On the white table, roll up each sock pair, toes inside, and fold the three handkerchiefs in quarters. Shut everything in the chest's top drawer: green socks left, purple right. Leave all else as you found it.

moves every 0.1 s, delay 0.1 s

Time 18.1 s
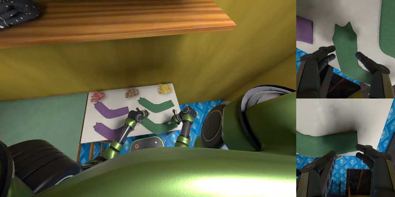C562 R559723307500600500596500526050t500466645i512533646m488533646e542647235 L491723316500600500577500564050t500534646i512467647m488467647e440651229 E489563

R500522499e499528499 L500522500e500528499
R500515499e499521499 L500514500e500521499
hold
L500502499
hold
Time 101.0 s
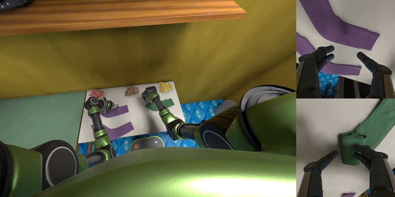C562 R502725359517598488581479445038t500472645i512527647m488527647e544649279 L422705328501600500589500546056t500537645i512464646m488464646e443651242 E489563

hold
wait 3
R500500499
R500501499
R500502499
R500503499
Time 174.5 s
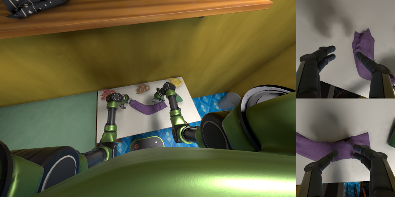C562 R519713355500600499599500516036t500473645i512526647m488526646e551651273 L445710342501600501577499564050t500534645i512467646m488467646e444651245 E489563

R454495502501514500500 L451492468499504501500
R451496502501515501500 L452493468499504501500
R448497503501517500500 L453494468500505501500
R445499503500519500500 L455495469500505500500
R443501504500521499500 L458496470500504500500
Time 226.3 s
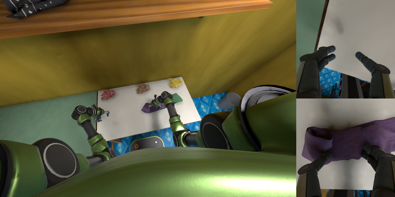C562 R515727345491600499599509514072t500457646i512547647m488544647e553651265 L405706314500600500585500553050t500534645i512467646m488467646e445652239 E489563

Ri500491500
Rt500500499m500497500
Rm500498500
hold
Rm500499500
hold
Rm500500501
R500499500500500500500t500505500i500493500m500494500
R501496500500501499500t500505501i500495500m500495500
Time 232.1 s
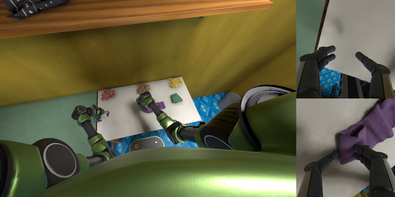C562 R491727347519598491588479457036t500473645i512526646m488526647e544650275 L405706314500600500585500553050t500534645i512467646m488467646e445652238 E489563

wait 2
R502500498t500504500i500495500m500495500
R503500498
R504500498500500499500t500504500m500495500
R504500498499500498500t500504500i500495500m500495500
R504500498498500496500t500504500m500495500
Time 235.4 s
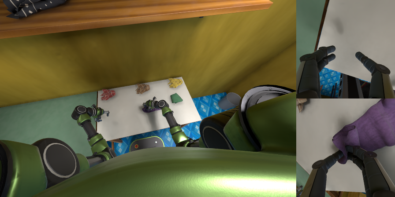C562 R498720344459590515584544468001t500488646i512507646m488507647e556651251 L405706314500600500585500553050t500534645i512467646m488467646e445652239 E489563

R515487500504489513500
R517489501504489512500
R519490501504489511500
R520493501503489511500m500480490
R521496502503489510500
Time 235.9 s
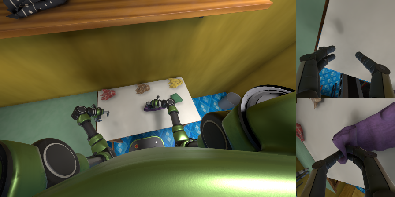C562 R504716345444582513580557482001t500488646i512507646m488506647e554651253 L405706314500600500585500553050t500534645i512467646m488467646e445652239 E489563

R521499502502488510500
R521501503501487510500i500483492
R520502503501487509500
R520503504500487509500
R520505504500487508500
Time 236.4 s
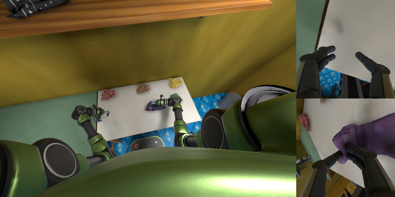C562 R512716346431572502572569498001t500488646i512507646m488506647e554651265 L405706314500600500585500553050t500534645i512467646m488467646e445652238 E489563

R520505504500487507500
R519507504500488506500
R518508504500489505500
R517509505500490504500
R515508505500491503500
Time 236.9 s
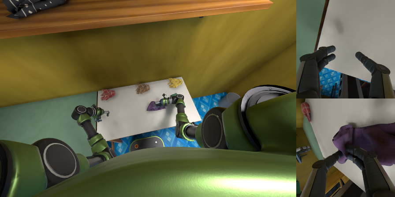C562 R519719348426567491566575509001t500488646i512507646m488506647e558649281 L405706314500600500585500553050t500534645i512467646m488467646e445652238 E489563

R512507504500493502500
R509506502500495501500
R505503501500496501500
R503501500
R501500499500499500500
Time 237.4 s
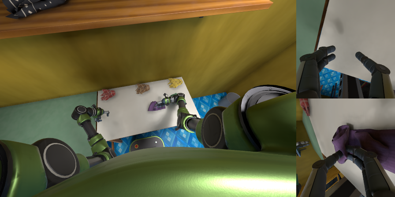C562 R522721349425565486564576512001t500488646i512507646m488506647e560646291 L405706314500600500585500553050t500534645i512467646m488467646e445652238 E489563

hold
hold
R503500499500500499500
R505500499500499499500
R507500498500498498500
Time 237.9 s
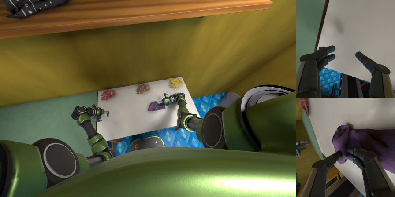C562 R523721349426566486565575513001t500488646i512507646m488506647e560646291 L405706314500600500585500553050t500534645i512467646m488467646e445652238 E489563

R508500498
R506500498
hold
hold
hold
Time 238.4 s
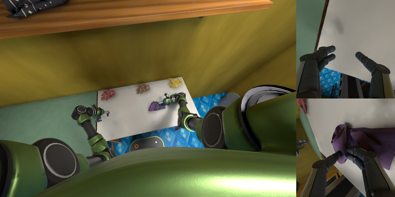C562 R525722348427567485565574513001t500488646i512507646m488506647e561646292 L405706314500600500585500553050t500534645i512467646m488467646e445652238 E489563

R500500499
R500500499500500498500t500525487i500484493m500481491
R501498499501500494500t500514492i500494496m500492495
R503497499502499488500t500497498i500508500m500508499
R505496500504499483500t500487500i500516501m500517500
R506496500505500479500t500485501i500517501m500518501
R506496500505500477500t500488501
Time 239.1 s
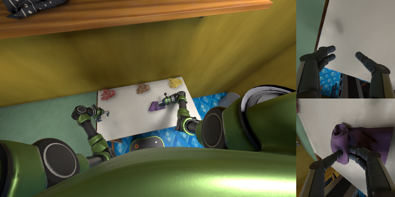C562 R527721348442580487578560517028t500477645i512522646m488522647e558648284 L405706314500600500585500553050t500534645i512467646m488467646e445652238 E489563

R506496500505500476500t500496500i500505500m500505500
R507496501505500476500i500501500
R507496501505500476500i500499500m500499500
R507497501505500475500
R506497500505500476500
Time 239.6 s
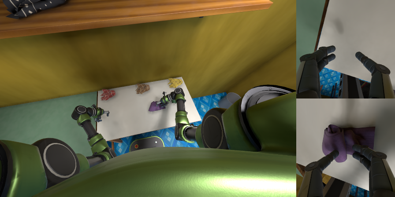C562 R530721349469595492593532520033t500474645i512524646m488524647e555651274 L405706314500600500585500553050t500534645i512467646m488467646e445652238 E489563

R504497500505500477500
R502497500505500479500
R501497500504500482500
R500497500504500486500
R500498499502500491500
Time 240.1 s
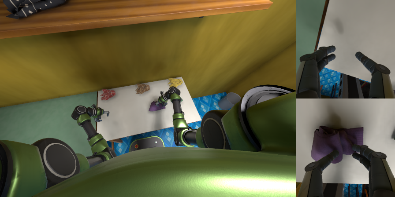C562 R532720350496600499598504521032t500474645i512524646m488524647e553651269 L405706314500600500585500553050t500534645i512467646m488467646e445652238 E489563

R500499499
hold
hold
hold
R500496499501501499500t500497500i500504500m500504500
R499493499t500488500i500512500m500512500
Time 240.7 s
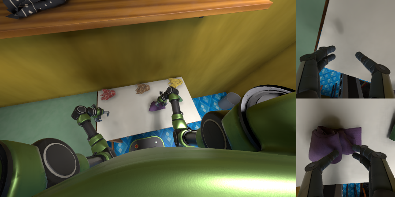C562 R532719350501600500598499520036t500473645i512526647m488526647e553651268 L405706314500600500585500553050t500534645i512467646m488467646e445652238 E489563

R498487498501502497500t500482500i500518500m500518500
R496484498501502496500i500515500
R491484497501503494500
R485487496502504493500
R481492495501504493500
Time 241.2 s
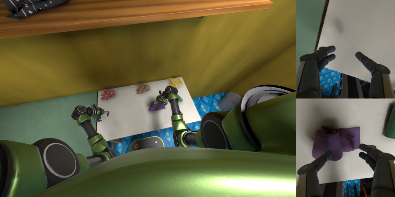C562 R529714349507600501598493517068t500457645i512542647m488542647e553651266 L405706314500600500585500553050t500534645i512467646m488467646e445652238 E489563

R479495495501504494500
R479496495501504495500
R478497495501504496500
R478498495501503496500
R479499495501503497500
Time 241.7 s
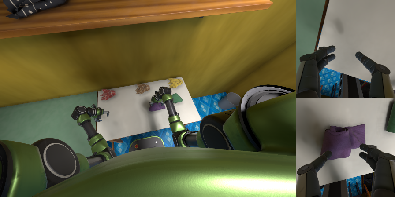C562 R520713347515599502598485511069t500456645i512543647m488542647e552651265 L405706314500600500585500553050t500534645i512467646m488467646e445652238 E489563

R482499496
R486499497500502498500
R492499498500501499500
hold
hold
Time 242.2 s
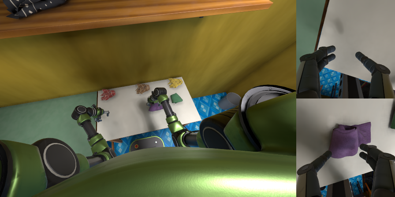C562 R516713346517598502598482509069t500456645i512543647m488542647e552651265 L405706314500600500585500553050t500534645i512467646m488467646e445652238 E489563

hold
R501501500500500502500t500496500i500504500m500504500
R501502501500499503500t500488500i500512500m500513500
R502505502499499506500t500485500i500515500m500515500
R502506503499498508500t500489500i500511500
R502508503499498509500
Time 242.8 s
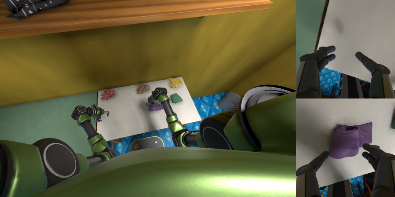C562 R516714347512599501599488511096t500443646i512556647m488556647e552651266 L405706314500600500585500553050t500534645i512467646m488467646e445652238 E489563

R502509502500499508500
R502510501
R501511500
R501511499
R500511499
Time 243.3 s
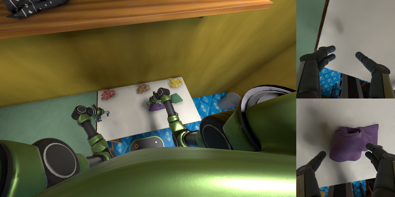C562 R516718348505600501599495511099t500441646i512557647m488558647e552651266 L405706314500600500585500553050t500534645i512467646m488467646e445652238 E489563

R500511499
R500511499
R501511499
R501510499
R501510499
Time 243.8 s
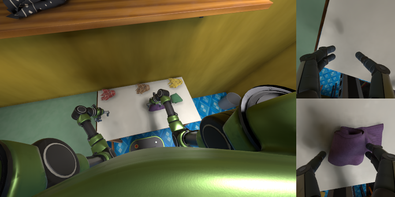C562 R516723348505600501599495511099t500441646i512557647m488558647e552651267 L405706314500600500585500553050t500534645i512467646m488467646e445652238 E489563

R500509499
R500508499
R500506499
hold
hold
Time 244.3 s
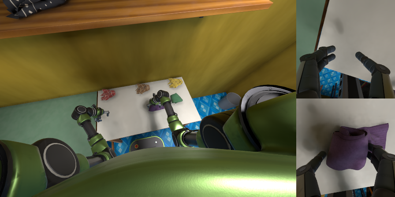C562 R516726348505600501599495511099t500441646i512558647m488558647e552651267 L405706314500600500585500553050t500534645i512467646m488467646e445652238 E489563

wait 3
R501500500
R501501500
R501502500
R500503499
R500503499
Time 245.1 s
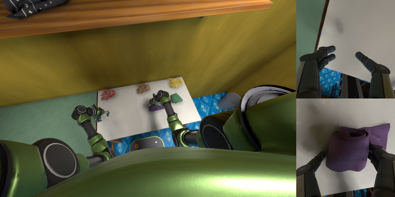C562 R516727348505600501599495511099t500441646i512558647m488558647e552651268 L405706314500600500585500553050t500534645i512467646m488467646e445652238 E489563

hold
R500502499
R500503499
hold
R501503500
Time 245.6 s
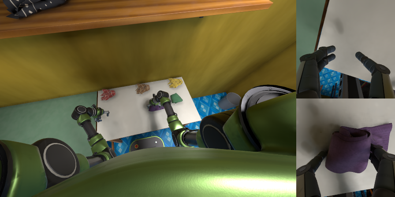C562 R516728348505600501599494511100t500441646i512558647m488558647e552651268 L405706314500600500585500553050t500534645i512467646m488467646e445652238 E489563

R501503500
R501503499
R500499499
hold
hold
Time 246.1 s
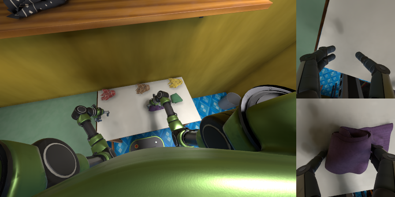C562 R516728348505600501599495511100t500441645i512558647m488558647e552651268 L405706314500600500585500553050t500534645i512467646m488467646e445652239 E489563

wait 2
Rm500500499
hold
R501500500t500507500i500493500m500494500
R502500500499499500500t500512500i500488500m500487500
R504499500t500512500i500488500m500487501
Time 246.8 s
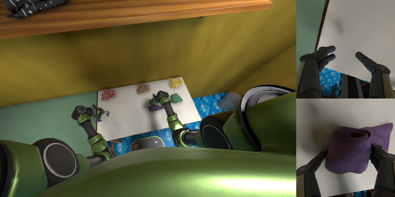C562 R516728348506600501599494512089t500447646i512554647m488553646e552651268 L405706314500600500585500553050t500534645i512467646m488467646e445652238 E489563

R504499500t500512500i500488500m500487500
R505499499t500512500i500488500m500488500
R505500499t500512500i500488500m500488500
R505500499t500512500i500488500m500488500
R505500500t500512500i500488500m500488500
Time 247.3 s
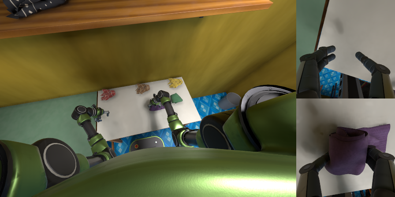C562 R518728348506600500599494512054t500465646i512537647m488535647e552651268 L405706314500600500585500553050t500534645i512467646m488467646e445652238 E489563

R504500500t500511500i500488500m500488500
R504499500t500505500i500489500m500495500
R504499500500500501500t500504500i500495500m500495500
R505498500500500503500t500501500m500499500
R506498500500500505500t500509498i500495499m500494499
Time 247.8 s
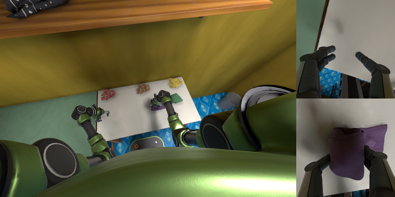C562 R519728348505600500599495512035t500474646i512526647m488525647e552651268 L405706314500600500585500553050t500534645i512467646m488467646e445652238 E489563

R506497500500500506500t500517495i500489497m500488497
R506497500499500508500t500518493i500487496m500487496
R506496500499500510500t500510497i500491498m500491498
R507496500499500512500t500502500i500497500m500496500
R507496500499500513500t500499501i500500501m500498500
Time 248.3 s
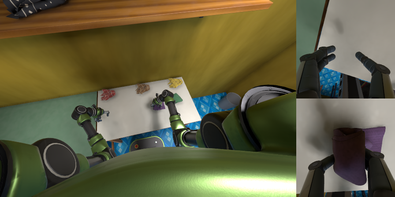C562 R521727348493600499599507512014t500486643i512517645m488517645e553651268 L405706314500600500585500553050t500534645i512467646m488467646e445652238 E489563

R508496500498500514500t500499501i500501501m500499500
R508496500498500515500t500499501i500501501
R508497500498500515500t500499501i500501501m500500501
R507497500499500515500
R507498500499500515500i500501500
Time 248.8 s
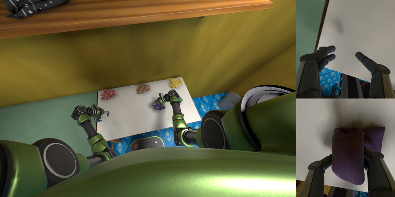C562 R524726349473596496596527512020t500482645i512519646m488519646e554651270 L405706314500600500585500553050t500534645i512467646m488467646e445652238 E489563

R508498500499500515500
R508499500498500515500
R507499500498500513500
R505499500498500510500t500500501m500500499
R503499500499500506500
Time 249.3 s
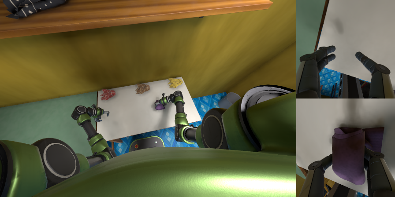C562 R526725349455589494589545511020t500482645i512520646m488518646e555650275 L405706314500600500585500553050t500534645i512467646m488467646e445652238 E489563

hold
hold
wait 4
R499499499500500501500t500502499i500499500m500498500
R498497498500499502500t500510496i500493498m500493498
R496495498500499503500t500518492i500487496m500486496
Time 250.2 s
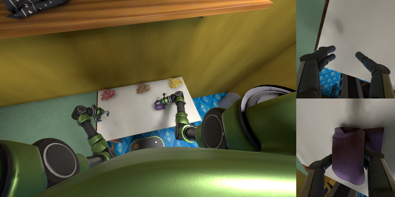C562 R526725349452587494587549511014t500486644i512517645m488517645e556650276 L405706314500600500585500553050t500534645i512467646m488467646e445652238 E489563

R495493498500498505500t500522489i500482494m500482494
R495492498500498507500m500483494
R496492498499497510500t500518491
R498493499499497512500i500486495
R500495500498497514500
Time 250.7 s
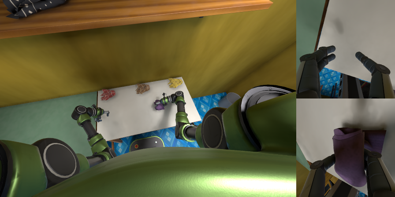C562 R524722348444582491581557513009t500488643i512513645m488515645e556650278 L405706314500600500585500553050t500534645i512467646m488467646e445652238 E489563

R502497500498497514500
R503499500497497514500t500519491m500484494
R505502500497497514500
R507504501497498513500
R508504501498498511500
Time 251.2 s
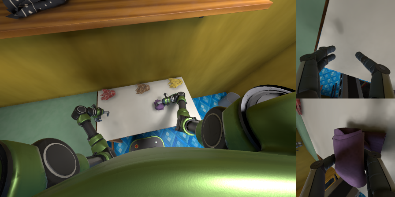C562 R525722349430570486568572514008t500488643i512513645m488514645e560647289 L405706314500600500585500553050t500534645i512467646m488467646e445652238 E489563

R507503500499499508500
Rt500518491
hold
hold
hold
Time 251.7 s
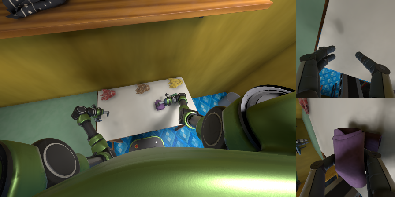C562 R526723349425564485563577513008t500488643i512513645m488514645e563644296 L405706314500600500585500553050t500534645i512467646m488467646e445652238 E489563

Ri500487495
hold
R502499500500500498500t500513493i500491496m500488495
R505499501501500495500t500496500i500506500m500504500
R507498501502500491500t500475503i500523502m500522502
R508497500502500488500t500470503i500526502m500526502
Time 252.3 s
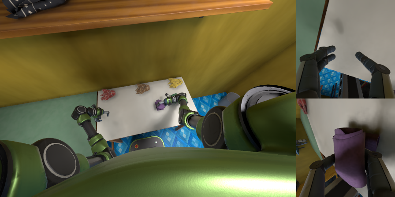C562 R527723349428568485566574514022t500481644i512520646m488521646e562645294 L405706314500600500585500553050t500534645i512467646m488467646e445652238 E489563

R508496500503500485500t500471501i500524501m500525500
R508496500503500483500t500486499
R509496501504500482500t500495499i500511499m500511499
R510497501504500482500m500509499
R512497502504500482500t500501500m500504500
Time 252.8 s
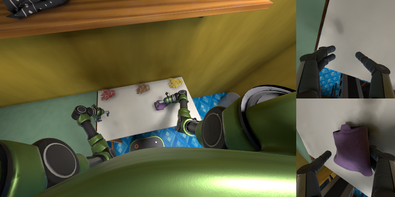C562 R531722350445583488581556517073t500455645i512545646m488546646e559649283 L405706314500600500585500553050t500534645i512467646m488467646e445652238 E489563

R512497502504500482500i500499500m500499500
R513497502504500482500i500497500m500496500
R513497501504500482500
R514496502504501482500
R514497502504501482500
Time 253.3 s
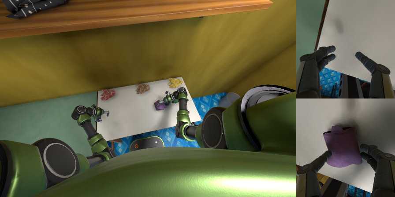C562 R538721351470595494593531519070t500456645i512544646m488543646e556650277 L405706314500600500585500553050t500534645i512467646m488467646e445652238 E489563

R514497502504500481500
R513498502504500481500
R513498502503500482500
R512498502503500483500
R512499501503500485500
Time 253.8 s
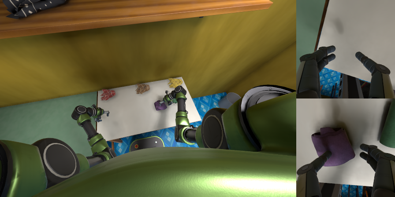C562 R543721353492600498598508520070t500456645i512543646m488543646e555651273 L405706314500600500585500553050t500534645i512467646m488467646e445652238 E489563

R510499500503500486500
R508498501503500489500
hold
hold
R501500499500500499500
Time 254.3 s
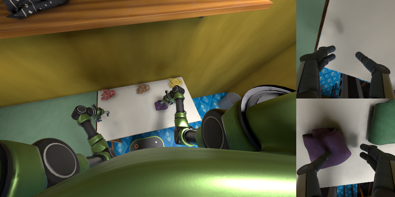C562 R546720353506600502598494520070t500456645i512543646m488543646e554651270 L405706314500600500585500553050t500534645i512467646m488467646e445652238 E489563

hold
hold
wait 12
R500495499
R500491500
R498484500
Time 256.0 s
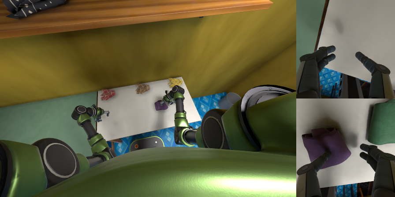C562 R546719353506600501598494520070t500456645i512543646m488543646e554651270 L405706314500600500585500553050t500534645i512467646m488467646e445652238 E489563

R496480501
R491481505500500501500
R486485509499500502500
R482490513499500503500
R481493516499500503500
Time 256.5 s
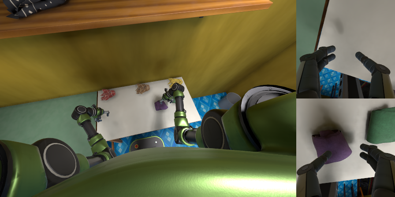C562 R542713356505600501598495520070t500456645i512543646m488543646e554651273 L405706314500600500585500553050t500534645i512467646m488467646e445652238 E489563

R480496517500500503500
R480497518
R480498517500500502500
R481498517500500502500
R484499514
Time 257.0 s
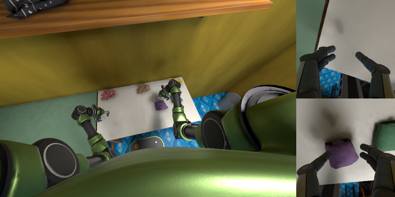C562 R534712363502600500598498520070t500456645i512543646m488543646e553650280 L405706314500600500585500553050t500534645i512467646m488467646e445652238 E489563

R488499511500500502500
R492499506
hold
hold
hold
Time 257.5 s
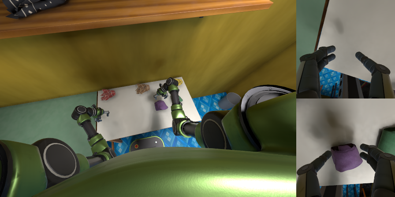C562 R531712366500600500598500520070t500456645i512543646m488543646e552649283 L405706314500600500585500553050t500534645i512467646m488467646e445652238 E489563

hold
R502500495500500501500t500492500i500508500m500508500
R503500491499500502500t500487500i500513500m500513500
R505502485499500504500
R506503481499500506500i500506500m500506500
R507507479499500507500
R507511480499500507500
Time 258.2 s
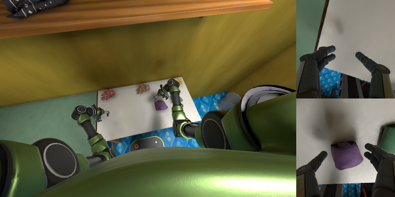C562 R532713360495600499598506520095t500443645i512556646m488555646e553650278 L405706314500600500585500553050t500534645i512467646m488467646e445652238 E489563

R506516483499500505500
R505520488499500503500
R503522492
R502523495
R502520497
